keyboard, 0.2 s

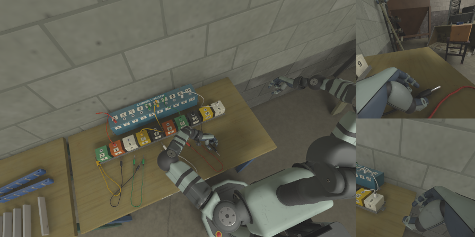R 444 840 593, -56 82 -14, -24 1 97, 15, tips 13 20 104, 12 59 106, 6 36 62, -8 34 55. L 144 1090 367, 38 75 -55, -83 0 -56, 16, tips 12 -20 104, 13 -59 105, 6 -37 62, -8 -34 55. Base. Camera 1915, -6 89 46, 100 6 0

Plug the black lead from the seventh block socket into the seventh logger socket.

R> x1 L> d3 f10 s4
